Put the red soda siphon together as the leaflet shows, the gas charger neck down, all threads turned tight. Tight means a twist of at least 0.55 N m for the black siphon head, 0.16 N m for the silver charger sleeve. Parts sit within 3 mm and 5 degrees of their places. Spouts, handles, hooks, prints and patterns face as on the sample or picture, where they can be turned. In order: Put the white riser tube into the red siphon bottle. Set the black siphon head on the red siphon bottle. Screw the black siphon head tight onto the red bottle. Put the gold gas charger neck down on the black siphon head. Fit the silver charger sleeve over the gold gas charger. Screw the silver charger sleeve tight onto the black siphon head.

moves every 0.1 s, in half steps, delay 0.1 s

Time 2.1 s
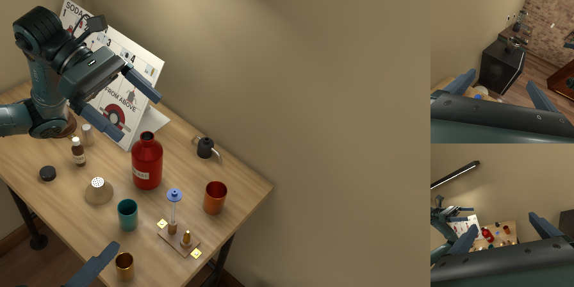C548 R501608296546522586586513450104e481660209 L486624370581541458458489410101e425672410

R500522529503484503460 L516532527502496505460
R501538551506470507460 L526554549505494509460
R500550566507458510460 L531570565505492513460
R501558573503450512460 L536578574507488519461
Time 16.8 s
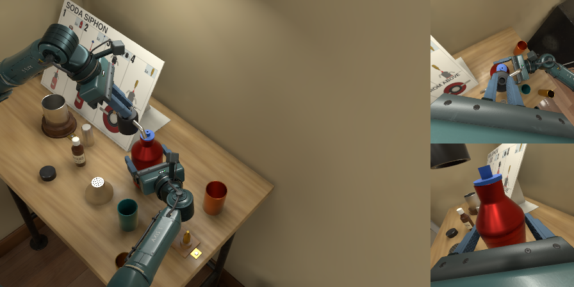C548 R480713420453524585587500549084e475685306 L471668417557582505509500400019e386672431

hold
hold
hold
L513500500
L529502500
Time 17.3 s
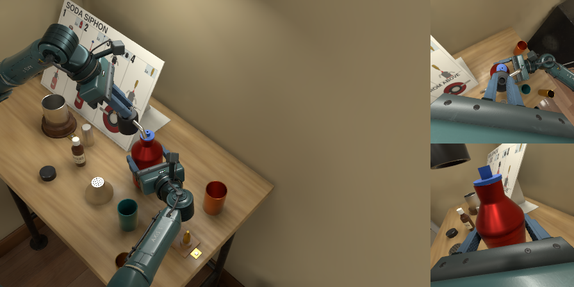C548 R480712420453524585587500549083e475685306 L472668417557582505509500400019e387672431

L539504501
L541506501503500499500
L537508502
L530514503
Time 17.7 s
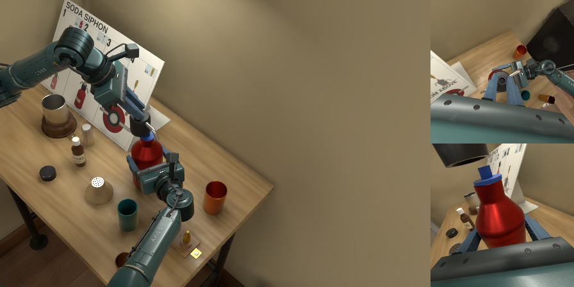C548 R480712420453524585587500549083e475685306 L481670417557582506509501400019e394672429

L517518501
L504524500
L500516500
hold
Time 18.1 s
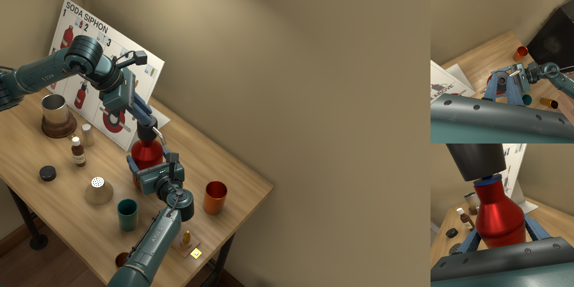C548 R480712420453524585587500549083e475685306 L483673417557582506509501400019e393673428

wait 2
L500504500
L500508500499502502500
L498510499
L498508499
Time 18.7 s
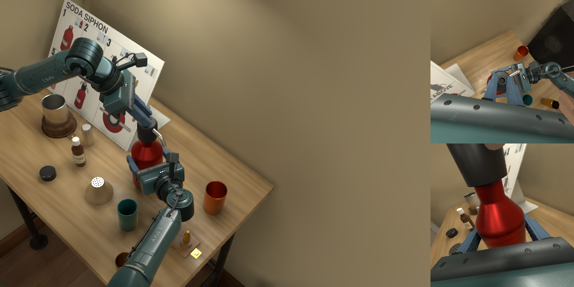C548 R480712420453524585587500549083e475685306 L483675417557582505508500400019e393674428

L500508500
L500508500
L500510500498500499500
L500510500
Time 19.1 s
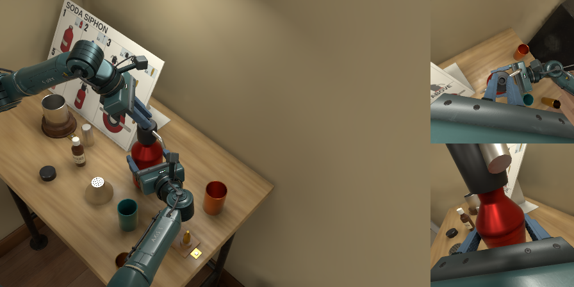C548 R480712420453524585587500549083e475685306 L483676417557582505508500400019e392675428

L500500500500500500500
hold
hold
hold
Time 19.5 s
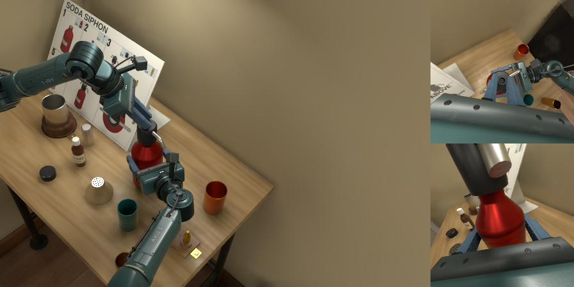C548 R480712420453524585587500549083e475685306 L483676417557582505508500400019e392675428

hold
hold
L500500500500500500519
hold
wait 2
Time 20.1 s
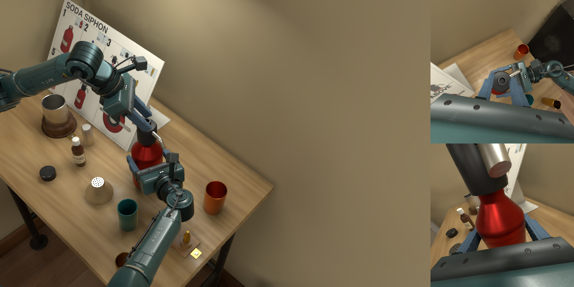C548 R480712420453524585587500549083e475685306 L483676417557582505508500400038e392675428

hold
hold
L500482500500500500530
L500466500497496501500
L499468502489484506500
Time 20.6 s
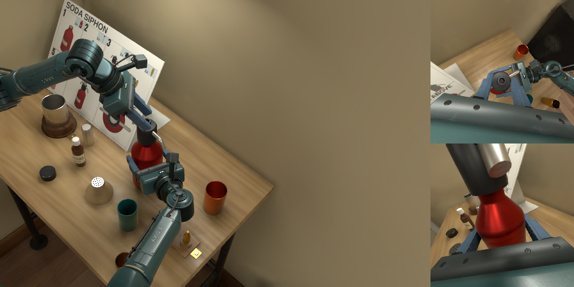C548 R480712420453524585587500549083e475685306 L483672417556582505510499401052e394673429

L497480501478468510500
L498486499466448515500e528468506
L498490499458430520500e522440519
L497490501457420522500e515422525
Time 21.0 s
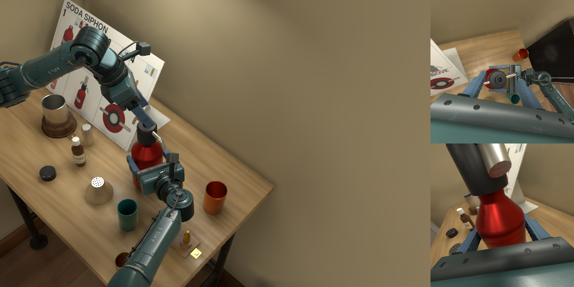C548 R480712420453524585587500549083e475685306 L482669417546589504544481412068e399666430

L497490501459416523500e514418522
L497490501462412524500e514414517
L497490501467410524500e517418510
L498490499471410524500e521422503
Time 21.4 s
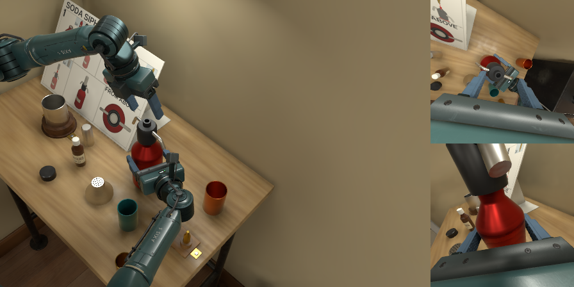C548 R480712420453524585587500549083e475685306 L482667417528596502589475463068e402648434

L498490499476408524500e526426497
Re500498500 L500490500482410525500e527432490
L502492501486412525500e526438486
L502500501491422520500e526456486
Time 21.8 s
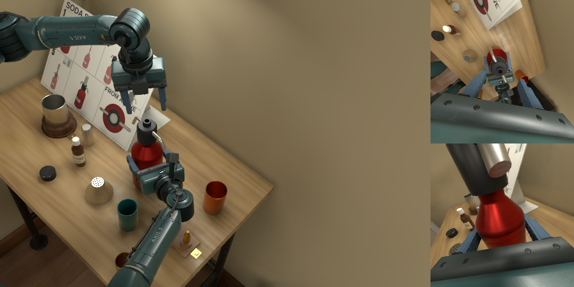C548 R480712420453524585587500549083e475685306 L482665417508600500595492530068e408633432

L500508500495438515500e521472488
L500520500498464510500e512482492
L500524500500486504500
L500516500
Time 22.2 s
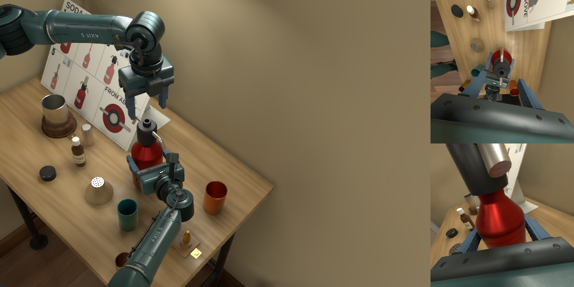C548 R480712420453524585587500549083e475685306 L482669417500600500582500557068e410629430

L499506502500500500500
L500500500
hold
hold
hold
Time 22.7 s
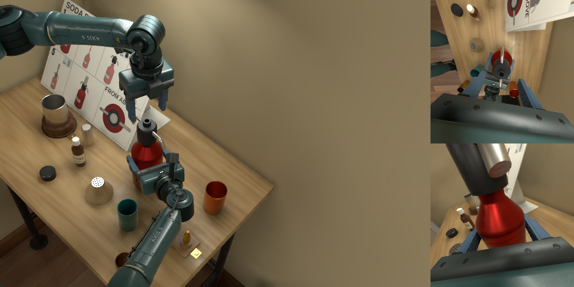C548 R480712420453524585587500549083e475685306 L482669417500600500582500557068e410630431

hold
L498522499
L496546498
L496562498
L497562501
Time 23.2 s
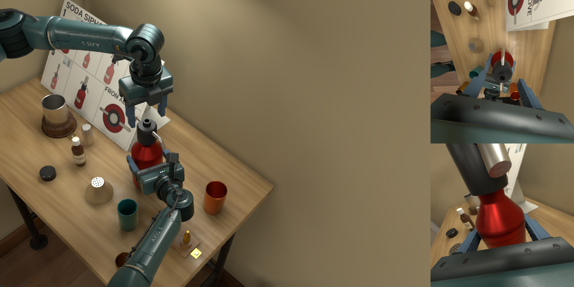C548 R480712420453524585587500549083e475685306 L482677417500600500582500557068e409634431

L500548500
L500530500
L500514500501500498500
hold
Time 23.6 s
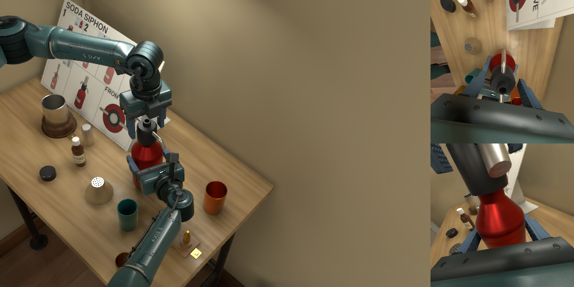C548 R480712420453524585587500549083e475685306 L481685417500600500582500557068e408637432

hold
hold
L500498500500500500470
hold
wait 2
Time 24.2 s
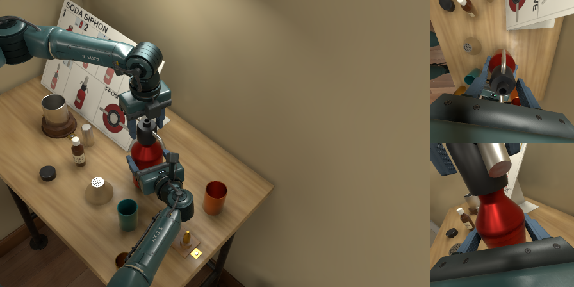C548 R480712420453524585587500549083e475685306 L481685417500600500582500557049e408637432

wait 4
L500502500
L500504500
hold
hold
L500504500500520500500
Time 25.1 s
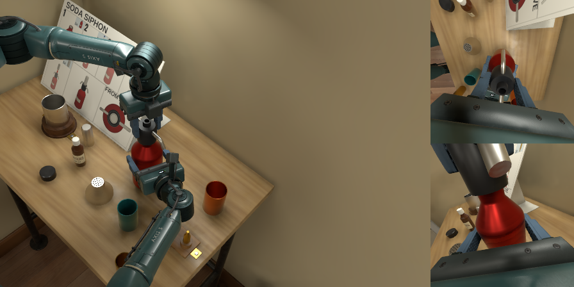C548 R480712420453524585587500549083e475685306 L481685417500600500582500557049e408637432

L500504500500558500500
L500504500502586501500
L498504499502596501500
L498504499502596501500
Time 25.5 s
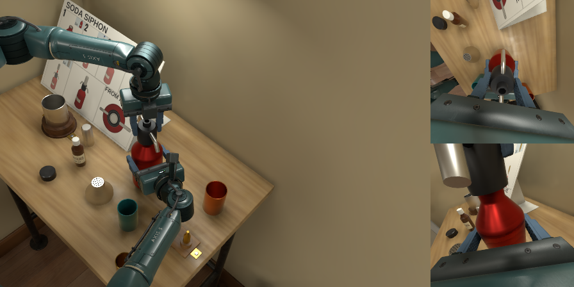C548 R480712420453524585587500549083e475685306 L482685417501600500600500509049e408637432

L498504499502598501500
L500504500502598501500
L500504500502596501500
L499504502502596501500
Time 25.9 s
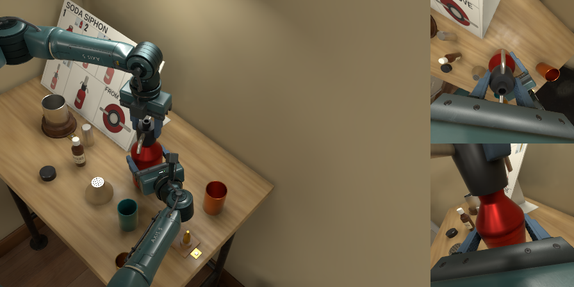C548 R480712420453524585587500549083e475685306 L482685417500600499586499449049e409637432

L497504501504598502500
L497504501504598500500
L497504501504598500500
L499504502504598500500
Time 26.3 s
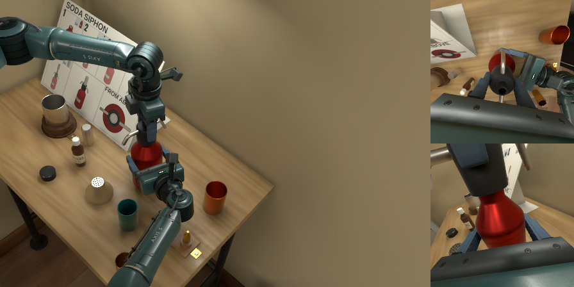C548 R480712419453524585587499549083e475685306 L482685417500600499533499406049e408638432

L499506502504598500500
L499504502504596500500
L498504504503596499500
L500504504503598499500
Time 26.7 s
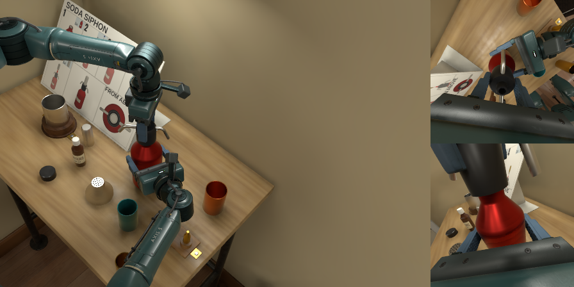C548 R480712420453524585587499549083e475685306 L481685417500600499465499406049e409638432

L501504503503598499500
L501504503503598499500
L501504503503598497500
L499504502503596497500
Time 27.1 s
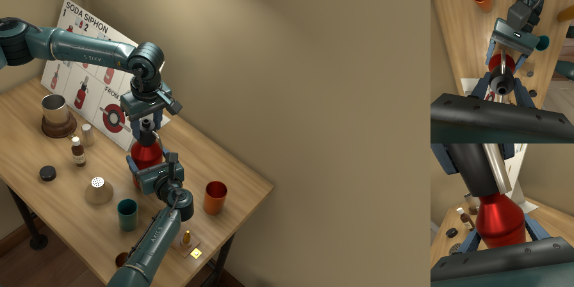C548 R480712420453525585587500549083e475685306 L481685417499600499409499459049e409638432

L501504503503598497500
L501504503502598496500
L501504503501598498500
L501504503501598498500
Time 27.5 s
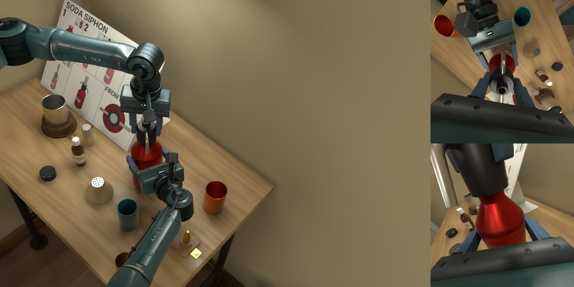C548 R480712420453525585587500549083e475685306 L481685417499600499402499520049e409638432

L501504503501596498500
L501504503501596498500
L501504503501596498500
L502504501501596498500
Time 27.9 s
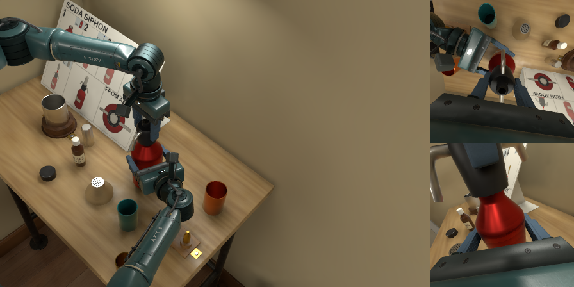C548 R480712420453524585587500549083e475685306 L481685417499600500437499578049e409638432

L502504501501598498500
L502504501499574497500
L502504501499536497500
hold
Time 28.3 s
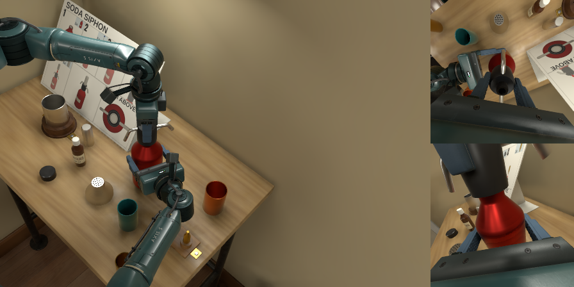C548 R480712420453524585587500549083e475685306 L481685417499600500491500600049e409638432

hold
L500500500500500500500
hold
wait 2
L500500500500500500514
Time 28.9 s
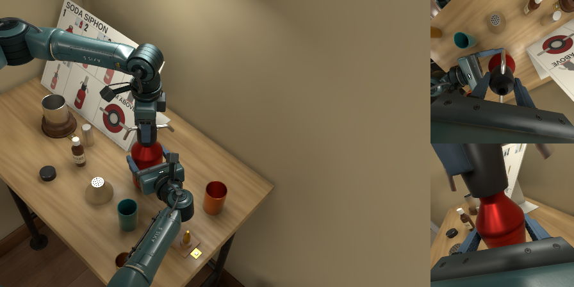C548 R480712420453524585587500549083e475685306 L481685417499600500491499600049e409638432

hold
hold
hold
hold
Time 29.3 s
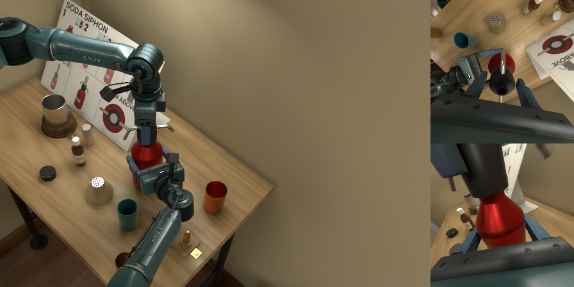C548 R480712420453524585587500549083e475685306 L481685417499600500491499600063e409638432

hold
L502488501499476497500
L502474501499448497500
L500468500498422499500
L498472499498402499500
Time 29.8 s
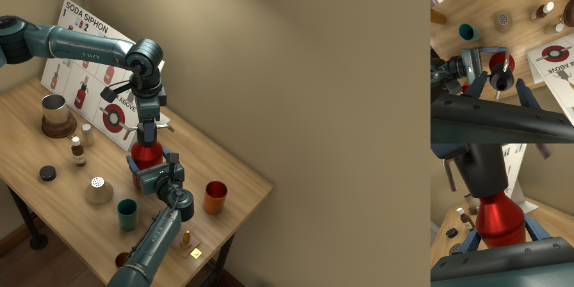C548 R480712420453524585587500549083e475685306 L482681417500600500459500591063e409636432

L500484500500394500500
L500494500500394500500
L501500498498394499500
L500502500498396499500
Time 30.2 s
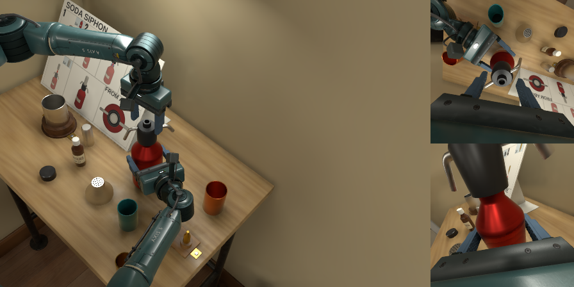C548 R480712420453524585587500549083e475685306 L482679417500600500404500528063e409635432

L500502500498396499500
L500500500500396500500
L500500500500398500500
L500500500498394499500
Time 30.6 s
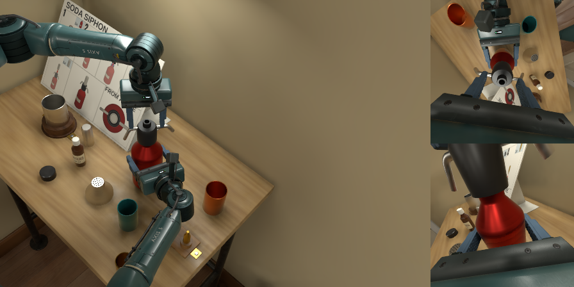C548 R480712420453524585587500549083e475685306 L482679417500600500407500462063e409636431

L498500499498396499500e497494501
L498500499500398500500
L500500500500398500500
L502500501498394499500
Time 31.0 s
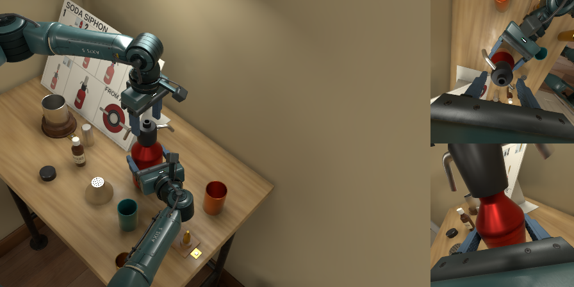C548 R480712420453524585587500549083e475685306 L481679417500600500459500409063e409635431

L500500500498396499500
L500502500500394500500
L500516500500394500500
L500530500500394500500
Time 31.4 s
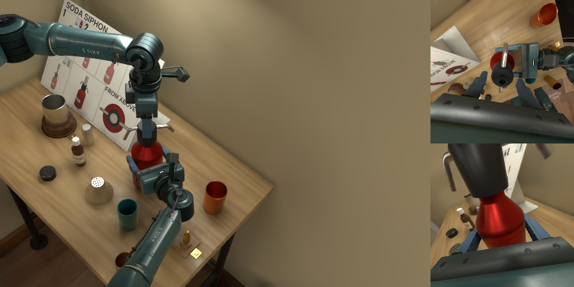C548 R480712420453524585587500549083e475685306 L482680417500600500534500406063e409636431

L500536500500408500500
L500532500500432500500
L500520500500462500500
hold
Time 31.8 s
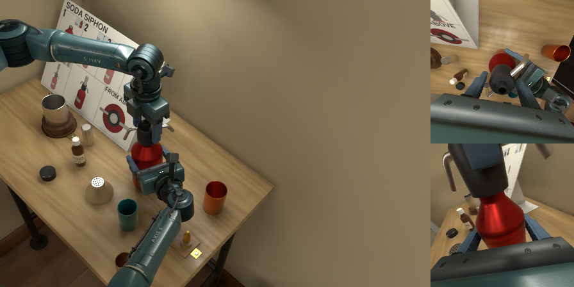C548 R480712420453524585587500549083e476685306 L481687417499600500576500435063e409639432

hold
hold
L500498500500500500475
hold
hold
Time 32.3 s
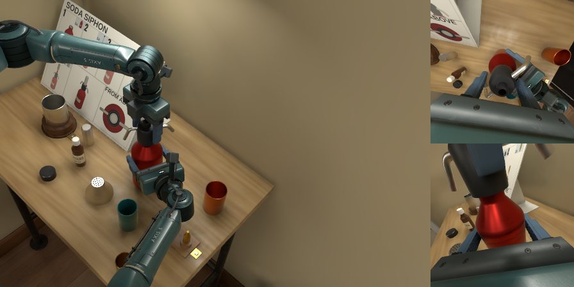C548 R480712420453524585587500549083e475685306 L481687417499600500576500436050e409639432

hold
hold
hold
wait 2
L500502500500522500500
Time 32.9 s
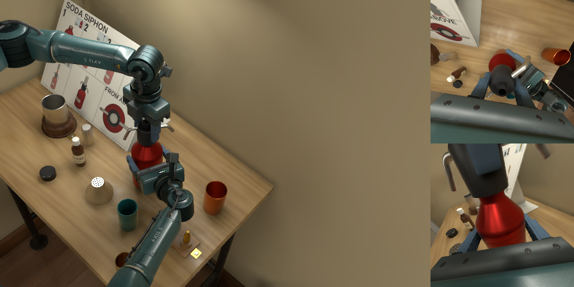C548 R480712420453524585587500549083e475685306 L482687417499600500575500434049e409639432

L500502500500560500500
L500504500500588500500
L500504500500596500500
L500504500500598500500
